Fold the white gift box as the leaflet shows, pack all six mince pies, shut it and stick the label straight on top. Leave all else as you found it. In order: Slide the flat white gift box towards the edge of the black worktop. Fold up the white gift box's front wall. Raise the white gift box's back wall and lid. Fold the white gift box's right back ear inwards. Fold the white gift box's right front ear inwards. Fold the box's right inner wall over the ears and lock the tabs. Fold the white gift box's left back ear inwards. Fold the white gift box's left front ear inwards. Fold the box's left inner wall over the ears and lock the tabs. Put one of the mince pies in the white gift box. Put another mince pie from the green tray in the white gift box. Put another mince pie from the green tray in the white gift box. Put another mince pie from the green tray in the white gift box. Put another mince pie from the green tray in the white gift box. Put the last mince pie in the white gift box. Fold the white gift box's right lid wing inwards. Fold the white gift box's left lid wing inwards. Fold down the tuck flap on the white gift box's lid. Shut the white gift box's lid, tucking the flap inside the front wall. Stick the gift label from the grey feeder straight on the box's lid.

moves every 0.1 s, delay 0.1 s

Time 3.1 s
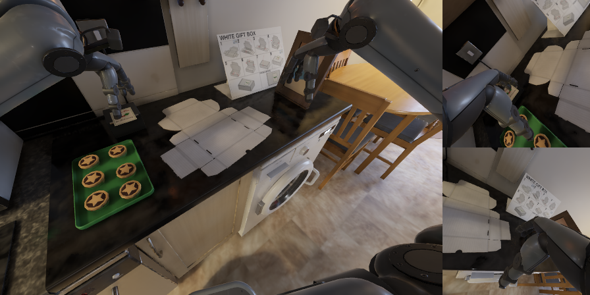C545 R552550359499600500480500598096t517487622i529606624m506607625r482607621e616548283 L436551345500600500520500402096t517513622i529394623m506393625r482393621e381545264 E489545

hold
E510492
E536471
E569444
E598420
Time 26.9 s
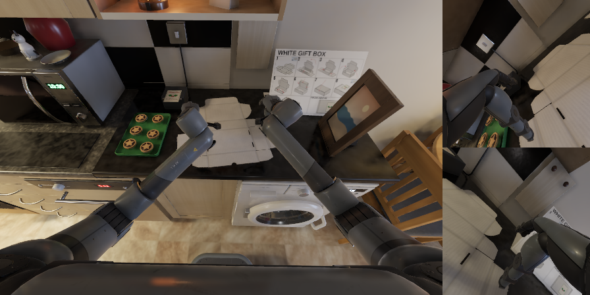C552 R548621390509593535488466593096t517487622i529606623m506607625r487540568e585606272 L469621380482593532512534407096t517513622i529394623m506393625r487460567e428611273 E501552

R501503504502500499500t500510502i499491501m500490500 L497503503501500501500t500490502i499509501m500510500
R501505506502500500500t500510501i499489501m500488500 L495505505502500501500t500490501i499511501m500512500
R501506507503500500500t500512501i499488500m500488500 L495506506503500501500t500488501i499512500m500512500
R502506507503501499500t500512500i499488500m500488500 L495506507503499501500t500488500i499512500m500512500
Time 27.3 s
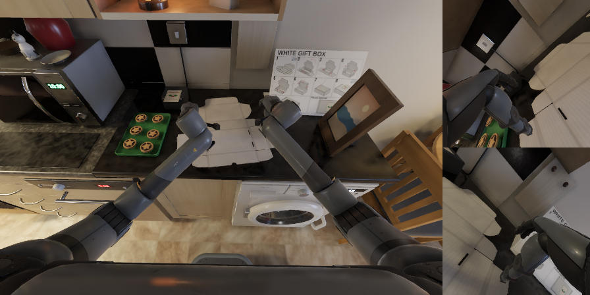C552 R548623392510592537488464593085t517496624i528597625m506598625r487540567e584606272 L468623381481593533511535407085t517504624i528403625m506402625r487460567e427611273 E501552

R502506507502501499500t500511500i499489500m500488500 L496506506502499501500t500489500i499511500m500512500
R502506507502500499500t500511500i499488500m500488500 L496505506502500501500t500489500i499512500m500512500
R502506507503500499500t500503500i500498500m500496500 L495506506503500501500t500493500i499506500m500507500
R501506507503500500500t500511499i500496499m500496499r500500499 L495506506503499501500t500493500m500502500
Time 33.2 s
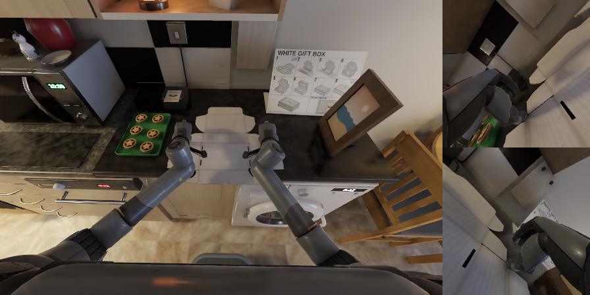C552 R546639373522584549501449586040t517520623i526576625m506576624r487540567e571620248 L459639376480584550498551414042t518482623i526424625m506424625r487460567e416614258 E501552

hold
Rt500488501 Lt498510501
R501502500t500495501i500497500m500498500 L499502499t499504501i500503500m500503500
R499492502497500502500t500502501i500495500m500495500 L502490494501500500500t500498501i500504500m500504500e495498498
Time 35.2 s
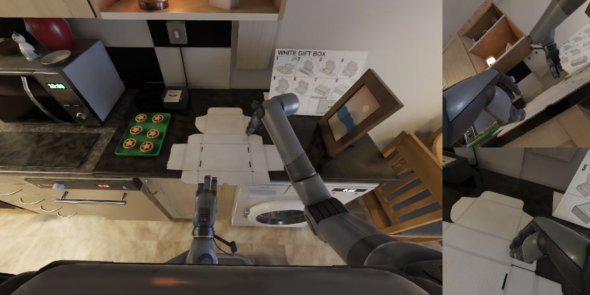C552 R529633375457587477509530595000t517540624i524553625m506552625r487540567e567609277 L491635309500548588500588452033t516478623i526428625m506428624r487460567e410613221 E501552

R490502502487500512500t503520492i499490495m500491495r500500497e497488516 L501521498517501500500
R491505503489500510500t502518493m500492496r500500497e504488513 L500518506512501499500
R495508503492500508500t501509497i500495498m500497499r500500497e503492510 L501514513506500500500
R498513502496500504500t501501499i500498499m500501500r500500497 L501509518
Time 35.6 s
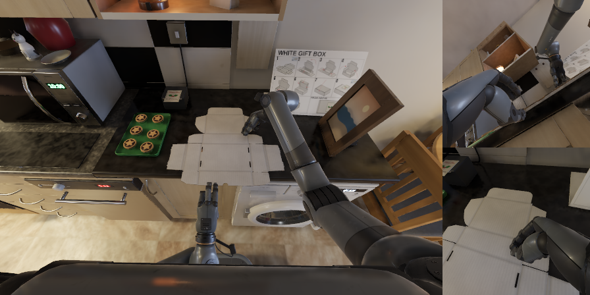C552 R525635375444573461502548588000t516543623i524552624m506549623r487540564e567604283 L492642310502528596500596472033t516478623i526428625m506428624r487460567e414616227 E501552

R500515501m500501500r500500497 L500505520500500500500
R500510501t500502499i500498499r500501498 L499502520
R499505500 L500501516
Ri500498500m500499500r500501500 L501501509
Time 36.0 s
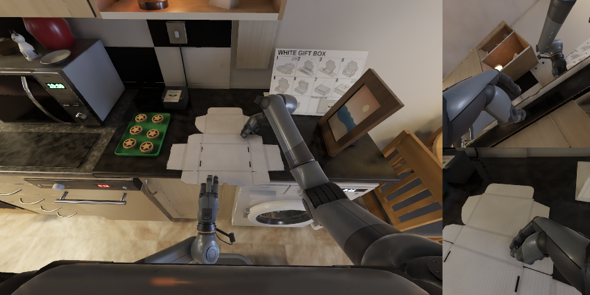C552 R524639376442571460501550587000t516541623i524552624m506551624r487541560e566604284 L492644318501527596500596473033t516478623i526428625m506428624r487460567e417618233 E501552

hold
R501499500r500500501
Ri500498499 Lt500497500i500504500m500502500
L499500500t500495500i499506500m500505500
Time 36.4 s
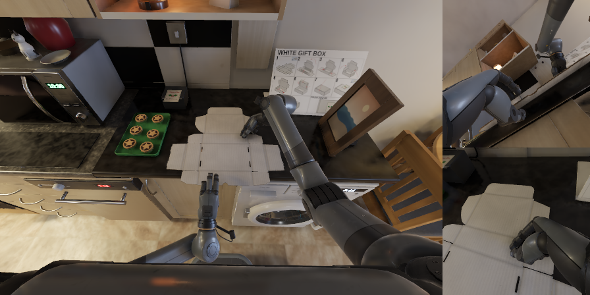C552 R524639376442571460501550587000t516541623i524552625m506550624r487541561e566604284 L492644320501528596500596472033t516478623i526428625m506428624r487460567e417618234 E501552

hold
Lt500496500i499506499m500505500
Lt500497500i499506499m500505500
Lt500497500i500505500m500505500
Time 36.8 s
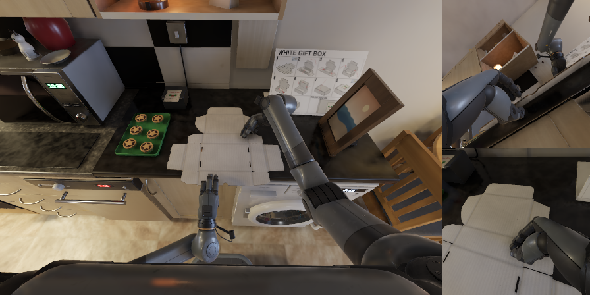C552 R524639376442571460501550587000t516541623i524552625m506550624r487541561e566604284 L492644320501528596500596472021t516473623i525436624m506434624r487460567e417618234 E501552

Lt500497500i500503500m500505500
Lt500497500i500504500m500505500
Rt501503499i500498499 Lt500496500i500504500m500505500
Lt500496500i500504500m500505500
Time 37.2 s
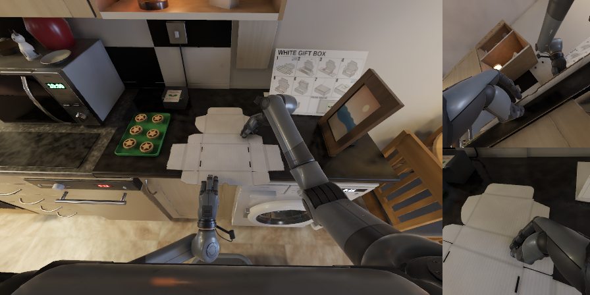C552 R524639376442571460501550587000t516541623i524552625m506550624r487541561e566604284 L492644320501528596500596472012t516470623i525441624m506441624r487460567e417618234 E501552

Lt500496500i500504500m500505500
Lt500496500i500505500m500505500
Lt500496500i500505500m500504500
Lt500499500i500502500m500501500
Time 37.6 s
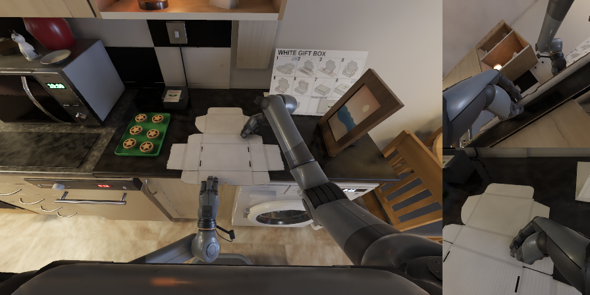C552 R524639376442571460501550587000t517541623i524552625m506550624r487541561e566604284 L492644320501528596500596472003t516466624i524446625m506447625r487460567e417618234 E501552

Lt502489496i500504498m500505497r500500498
Lt503477491i499510495m500510494r500500497
Lt504470486i499514493m500514492r500500497
Lr500500497
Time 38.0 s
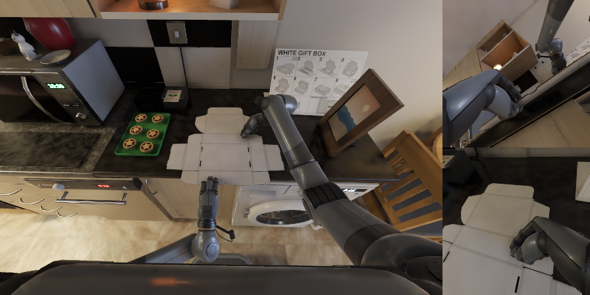C552 R524639376442571460501550587000t517541623i524552625m506550624r487541561e566604284 L492644320501528596500596472000t516463623i524448624m506448624r487460565e417618234 E501552

Li499514493m500514492r500500497
Lr500500497
Lt505472487r500500497
hold
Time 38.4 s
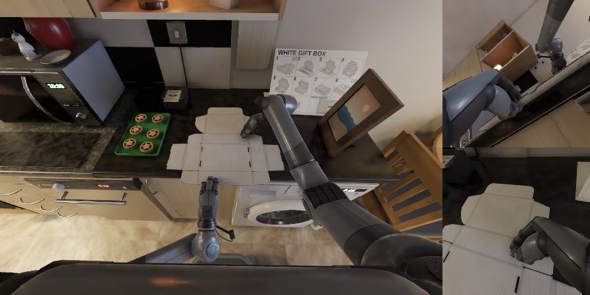C552 R524639376442571460501550587000t517541623i524552625m506550624r487541561e566604284 L492644320501528596500596472000t516462623i524448624m506448624r487460561e417618234 E501552

Lr500499497
hold
hold
R500502500 Lr500499499
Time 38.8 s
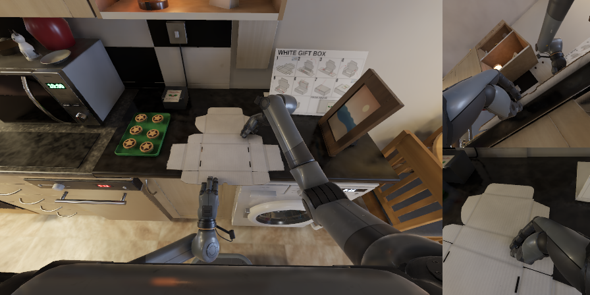C552 R524639376442571460501550587000t517541623i524552625m506550624r487541561e566604284 L492644320501528596500596472000t516462623i524448624m506448624r487459558e417618234 E501552

R500504500
R500505500
R500505500
R500506499
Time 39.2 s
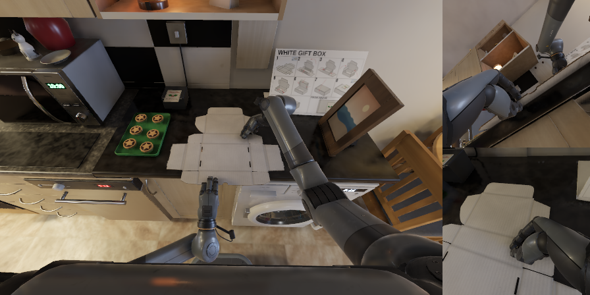C552 R524641376442571460501550587000t517541623i524552625m506549623r487541561e566604284 L492644320501528596500596472000t516462623i524448624m506448624r487458557e417618234 E501552

R500506499
Ri500497500
hold
Ri500497499
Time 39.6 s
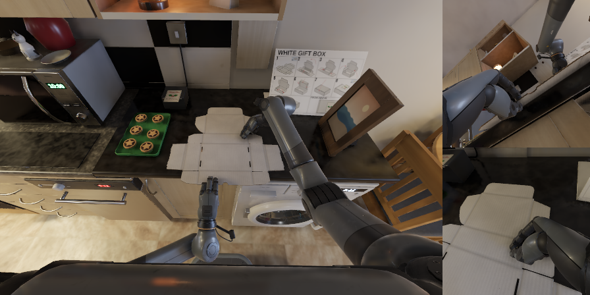C552 R524641376442572461501549587000t517540623i524552625m506548623r487541561e566604285 L492644320501527596500596473000t516462623i524448624m506448624r487458557e417618235 E501552

hold
hold
R500506498 L500480504491500500500
L500460508483500500500
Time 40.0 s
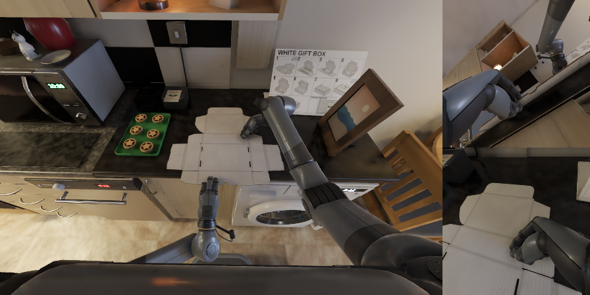C552 R524641376442572461501549587000t517540623i524552625m506547622r487541561e566604285 L492644320501529596500596471000t516462623i524449624m506448624r487458557e417618234 E501552

L501456510481500500500
L501462513481500500500
L501466515481500500500
L501468517481500500500
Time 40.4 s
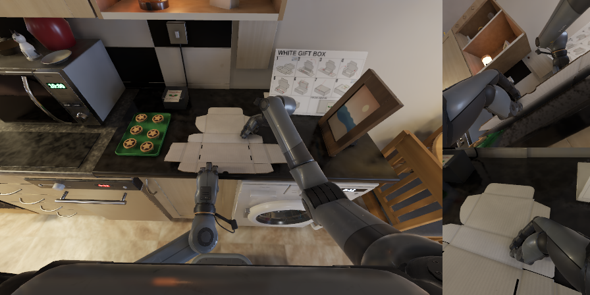C552 R524641377442572461501549587000t517540623i524552625m506547622r487541561e566604285 L492627324501556583500583444000t516462623i524449624m506448624r487458557e413616227 E501552

L501469519482500501500
L500471521482500501500e533511507
Rm500503502 L500474523481500500500e536512521
L501476525481500500500e537511535
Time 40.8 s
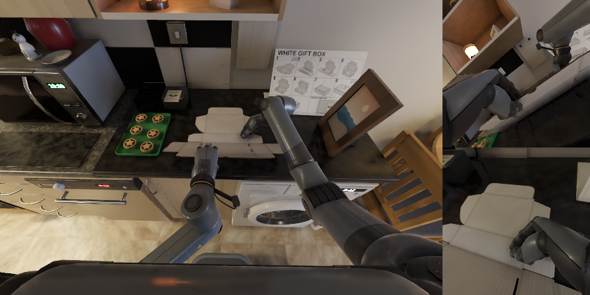C552 R524641377442572461501549587000t517540623i524552625m506547622r487541561e566604285 L491614332501577564500564423000t516462623i524449624m506448624r487458557e424619225 E501552

L502478526481500501500e529507553
Rt501503499 L502480527480500501500e520499566
L501482529480500501500e514491571
L501483531480500501500e511484570
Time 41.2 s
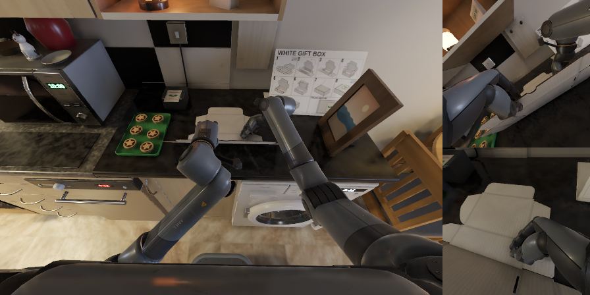C552 R524641377442572461501549587000t517540623i524552625m506547623r487541561e566604285 L492605342501592540499540408000t516462623i524449624m506448624r487458557e437622246 E501552

L501485532480500501500e509478567
L501488531482500501500e506474559
L501491525486500500500e503478542
L501494517491500500500e502484525
